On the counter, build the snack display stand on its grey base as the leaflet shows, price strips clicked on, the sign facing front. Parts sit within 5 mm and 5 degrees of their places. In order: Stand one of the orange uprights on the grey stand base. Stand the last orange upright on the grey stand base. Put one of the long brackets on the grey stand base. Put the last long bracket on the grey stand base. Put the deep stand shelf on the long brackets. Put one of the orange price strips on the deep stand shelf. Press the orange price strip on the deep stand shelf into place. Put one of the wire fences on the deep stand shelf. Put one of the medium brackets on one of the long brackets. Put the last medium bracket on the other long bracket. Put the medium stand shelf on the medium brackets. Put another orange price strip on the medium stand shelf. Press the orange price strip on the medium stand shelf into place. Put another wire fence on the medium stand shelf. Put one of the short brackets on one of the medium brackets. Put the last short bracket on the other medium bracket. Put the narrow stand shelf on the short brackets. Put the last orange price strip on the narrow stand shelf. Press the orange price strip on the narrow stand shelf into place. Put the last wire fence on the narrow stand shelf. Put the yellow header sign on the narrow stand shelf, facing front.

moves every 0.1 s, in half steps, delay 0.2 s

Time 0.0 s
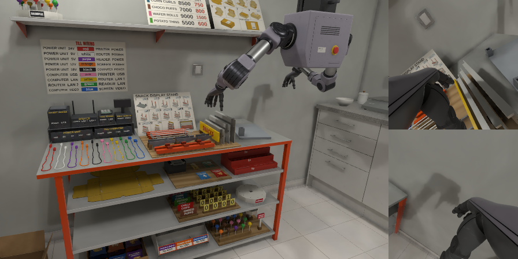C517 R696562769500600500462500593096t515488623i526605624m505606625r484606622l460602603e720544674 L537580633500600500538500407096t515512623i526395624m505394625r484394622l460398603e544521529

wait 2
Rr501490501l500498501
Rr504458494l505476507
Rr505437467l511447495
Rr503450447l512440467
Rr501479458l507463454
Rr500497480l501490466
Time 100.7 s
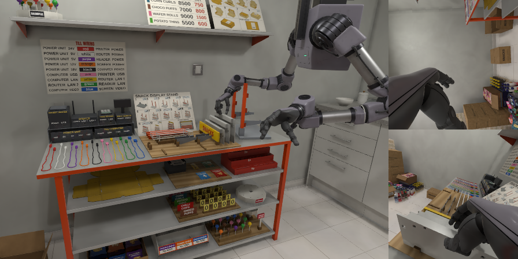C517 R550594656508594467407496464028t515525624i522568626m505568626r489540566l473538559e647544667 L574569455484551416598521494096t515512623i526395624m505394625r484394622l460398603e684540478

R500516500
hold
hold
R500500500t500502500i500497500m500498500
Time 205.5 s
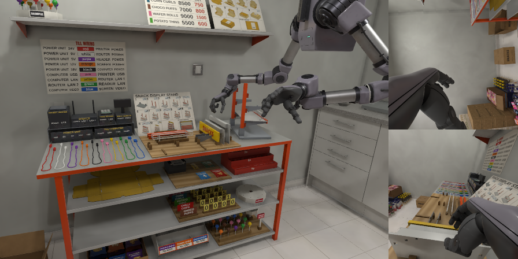C517 R541593659500588452402490482029t515525624i522569625m505568625r489540566l473537559e636531657 L574549455483551416597521493096t515512623i526395624m505394625r484394622l460398603e684520477

R503508486
R500502494499498501500
hold
hold
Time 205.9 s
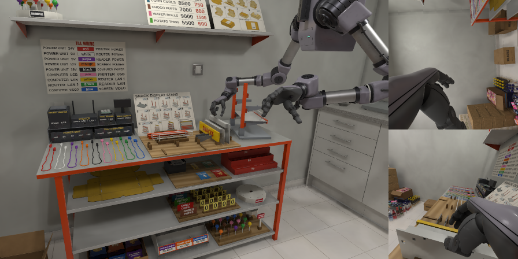C517 R541595653500587450405484472029t515525624i522569625m505568625r489540566l473537559e633532654 L574549455483551416597521493096t515512623i526395624m505394625r484394622l460398603e684520477

hold
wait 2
R501514501
R503528503501500499500
R501536501
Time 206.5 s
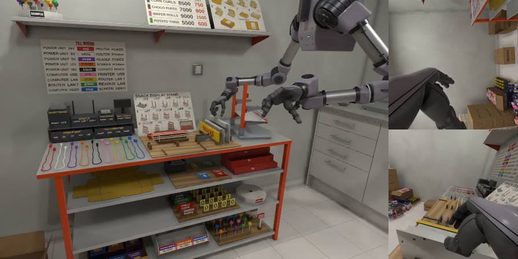C517 R541595653500587450405484472029t515525624i522569625m505568625r489540566l473537559e633532654 L574549455482551416597521493096t515512623i526395624m505394625r484394622l460398603e684520477

R499536501
R499534501
R500528500
R500516500
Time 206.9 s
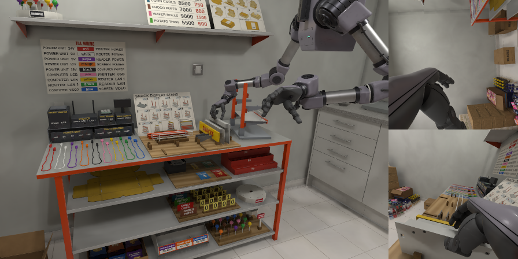C517 R542602653500587450405484472029t515525624i522569625m505568625r489540566l473537559e629532653 L574549455482551416597521493096t515512623i526395624m505394625r484394622l460398603e684520477

R500506500
hold
Rt500501500i500499500m500499500
Rt500504500i500495500m500495500
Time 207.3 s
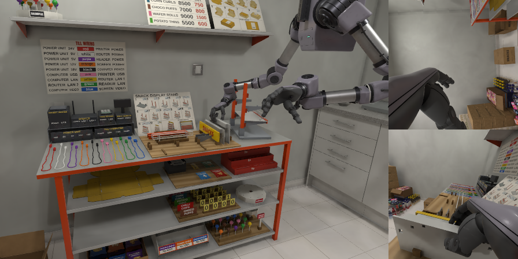C517 R541606653500587451405484472029t515525624i522569625m505568625r489540566l473537559e626532652 L574549455483551416597521493096t515512623i526395624m505394625r484394622l460398603e684520477

hold
Ri500495500m500495500
Rt500503500i500495500m500495500
Ri500495500m500495500
Rt500498501i499495500m500500499
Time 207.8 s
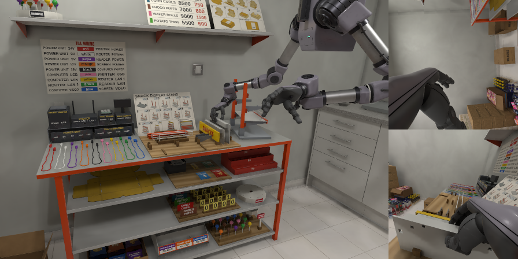C517 R541606653500587451405484472020t515529624i522563625m505563625r489540566l473537559e626532652 L574549455482551416597521493096t515512623i526395624m505394625r484394622l460398603e684520477

Rt502516495i499493497m500493496r500500499l500500499
Rt504533486i499485493m500486492r500500497l500500498
Rt506545476i498479490m500480490l500500497
Rt506542477r500500497
Ri498477490m500479489r500500497l500500498
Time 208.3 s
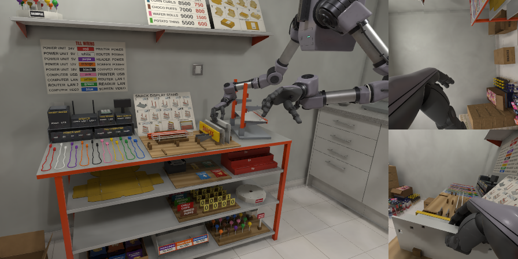C517 R542606653501587451405484472015t515530624i522560625m505561624r489540565l473537558e626532652 L574549455482551416597521493096t515512623i526395624m505394625r484394622l460398603e684520477

Rt507541478m500478489l500500498
Rt507540478i498476489r500500497l500500498
hold
R500496500r500501497l500501498
R500484500
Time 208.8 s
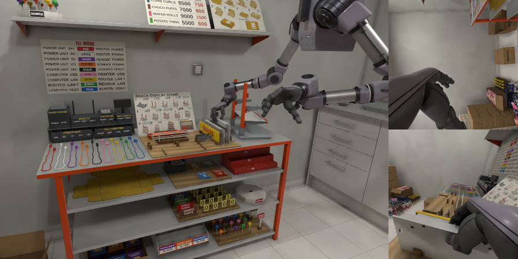C517 R542606653501587451405485472014t514532623i522560625m505561625r489540560l473537554e626532652 L574549455482551416597521493096t515512623i526395624m505394625r484394622l460398603e684520477

R500468500
R499458501t507541478r500501498l500501498
R497454503
R499452507499502499500
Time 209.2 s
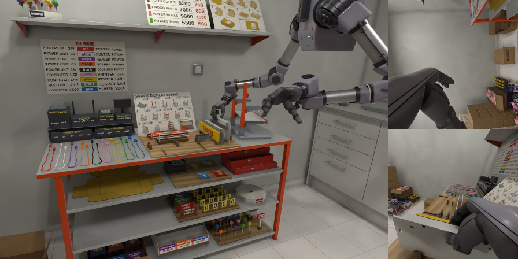C517 R542602653501587451405485472014t514532623i522560625m505561625r488541557l473538553e628532652 L574549455483551416597521493096t515512623i526395624m505394625r484394622l460398603e684520477

R499450513499506496500
R501446527497514489500
R500440537493520484500
R501438544492526480500r500501500l500501500
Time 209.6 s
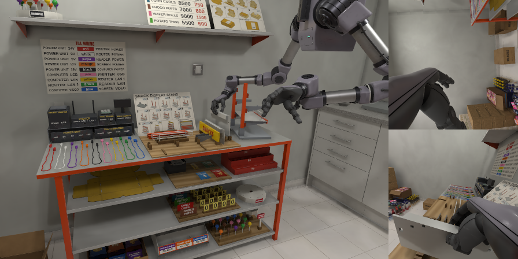C517 R542592655501587450404487475014t514532623i522560625m505560625r488542556l472539551e634531656 L574549455483551416597521493096t515512623i526395624m505394625r484394622l460398603e684520477

R500438542490528479500
R499440538489530480500
R499442535487532482500
R499444533487532482500
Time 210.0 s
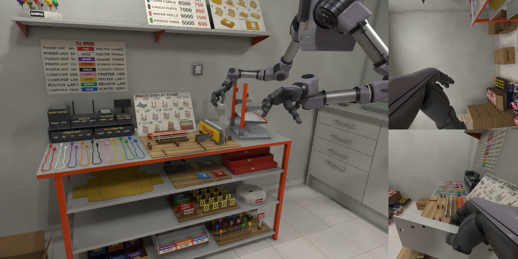C517 R542580663504583445400500493014t514532623i522560625m505560625r488543556l472540551e638527663 L574549455482551416597521493096t515512623i526395624m505394625r484394622l460398603e684520477

R497444531486532483500
R496448527484532484500
R496450524484532484500
R496452521483532486500
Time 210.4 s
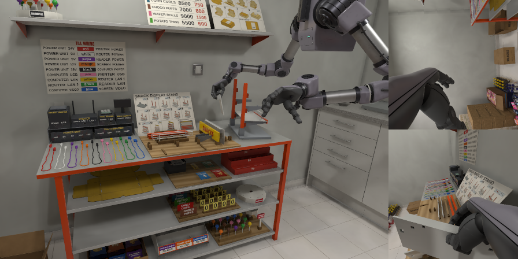C517 R541568670500578437402513516014t514532623i522560625m505560625r488543556l472540551e642521670 L574549455482551416597521493096t515512623i526395624m505394625r484394622l460398603e684520477

R494452520484532487500
R494456517483530489500
R494456517480530489500
R493458516480532489500
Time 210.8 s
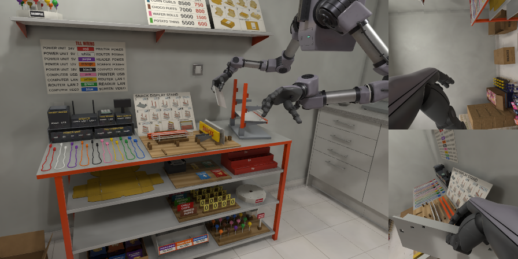C517 R540558673492571430410525536014t514532623i522560625m505560625r488543556l472540551e645516676 L574549455482551416597521493096t515512623i526395624m505394625r484394622l460398603e684520477

R494458514480532489500
R493460513479530490500
R493462513477530491500
R491464511477530491500
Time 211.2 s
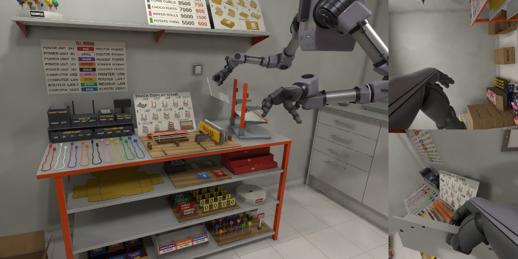C517 R538549676481561424422538550014t514532623i522560625m505561625r488543556l472540551e647510680 L574549455482551416597521493096t515512623i526395624m505394625r484394622l460398603e684520477

R493464510477530491500
R493468510477528491500
R494470511476530493500
R493470510475530491500t509541477
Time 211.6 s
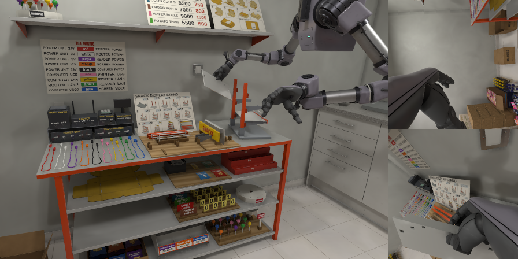C517 R536542678467551420437551558014t514532623i522560625m505561625r488543556l472540551e649504684 L574549455482551416597521493096t515512623i526395624m505394625r484394622l460398603e684520477

R493470510473528493500
R493472510473528493500
R494476508475528494500
R494476508475526494500
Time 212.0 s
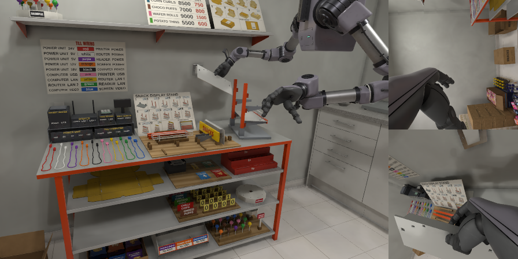C517 R534535680453538421453565559014t515532623i522560625m505560625r488543556l472540551e651499687 L574549455482551416597521493096t515512623i526395624m505394625r484394622l460398603e684520477

R493478510473526493500
R493478510473526493500
R494480508473526493500
R496482510472526494500
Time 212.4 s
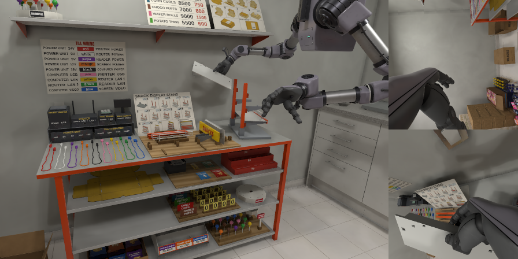C517 R532530682439527425468578554014t515532623i522560625m505560625r488543556l472540551e652494690 L574549455482551416597521493096t515512623i526395624m505394625r484394622l460398603e684520477

R494482511472526494500
R494484511473524496500
R496486510475522494500
R496488510477520494500
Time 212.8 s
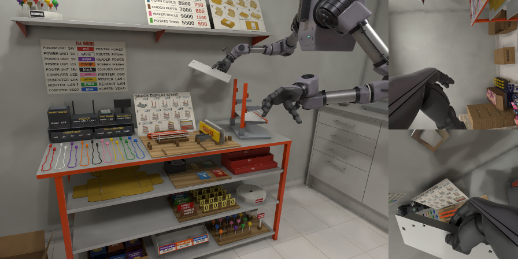C517 R531526684427516434481589542013t515532623i522560625m505560625r488543556l472540551e653489692 L574549455482551416597521493096t515512623i526395624m505394625r484394622l460398603e684520477

R497490508482516496500
R497492508484514499500
R499492507484512499500
R499496504490508499500
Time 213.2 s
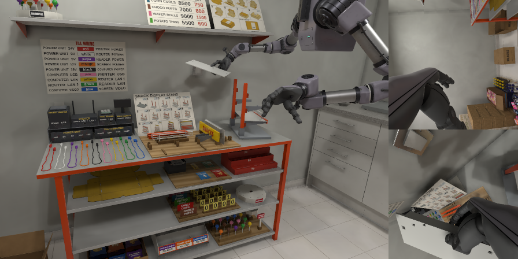C517 R530524686419510442490595530013t516532623i522560625m505560625r488543556l472540551e653486693 L574549455482551416597521493096t515512623i526395624m505394625r484394622l460398603e684520477

Rt506541477m500480489
hold
hold
B500501499
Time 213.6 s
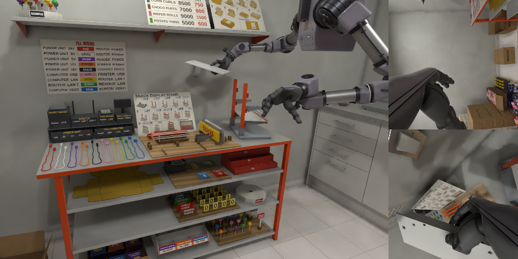C517 R529523687416507446492596526013t515532623i522560625m505560625r488543556l472540551e653484693 L574549455482551416597521493096t515512623i526395624m505394625r484394622l460398603e684520477

B499506492
B496516480
B492527464
B489538450
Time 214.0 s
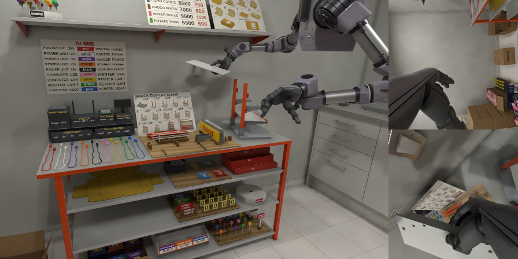C517 R531523688416508447492596526013t515532623i522560625m505560624r488543556l472540551e654484692 L572549455481551416597521491096t515512623i526395624m505394625r484394622l460398603e683520476

R500500497 B487547438
B487553430
B486557425
B486557425
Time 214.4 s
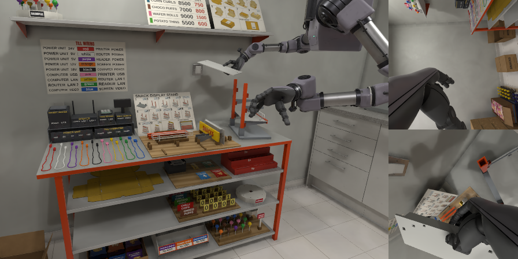C517 R555523687409508460496596527013t515532623i522560625m505560624r488543556l472540551e674484675 L560549451469551420595521477096t515512623i526395624m505394625r484394622l460398603e674520457

B486556426
B487552431
B489545442
B491535453
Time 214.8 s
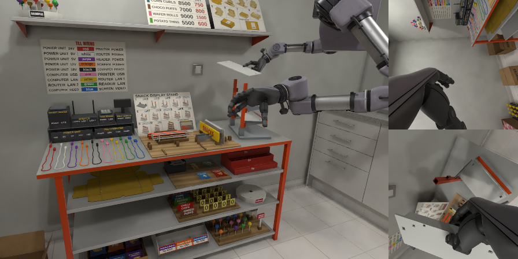C517 R587523679402508481502596527013t515532623i522560625m505560624r488543556l472540551e701484642 L541549447452551428588521457096t515512623i526395624m505394625r484394622l460398603e654520429

B493526465
B496514481
hold
hold
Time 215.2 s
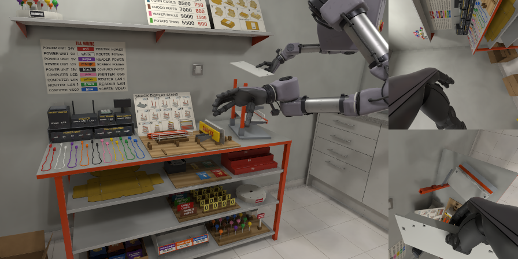C517 R604523671400508494506596527013t515532623i522560625m505560624r488543556l472540551e715484617 L529549447444551435581521446096t515512623i526395624m505394625r484394622l460398603e637520413

hold
hold
hold
hold
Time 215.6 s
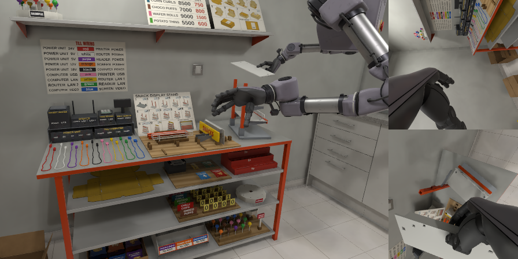C517 R604523671400508494506596527013t515532623i522560625m505560624r488543556l472540551e715484616 L529549448444551435581521446096t515512623i526395624m505394625r484394622l460398603e636520412

R508510508497504500500
R520526517494510500500
R531542523490514499500
R537554526487518499500
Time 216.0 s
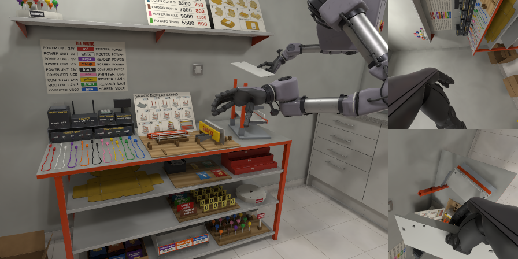C517 R605525673400508496506597525013t515532623i522560625m505560624r488543556l472540551e715484616 L529549448444551435581521446096t515512623i526395624m505394625r484394622l460398603e636520412

R545568526484522499500
R549576521483524500500
R549582516483524500500
R547586513483526500500
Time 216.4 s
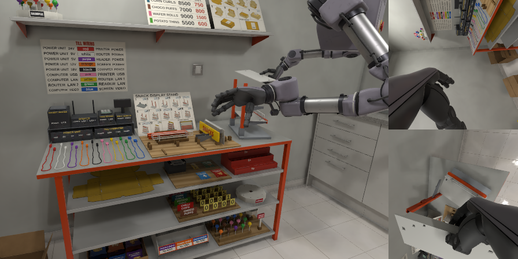C517 R614537678401509508510598515013t515532623i522560625m505560624r488543556l472540551e716488613 L529549448444551435581521446096t515512623i526395624m505394625r484394622l460398603e636520412

R538588513486526500500t506541478m500480491
R530590518489526500500
R510588524494522500500
R487584527497518497500
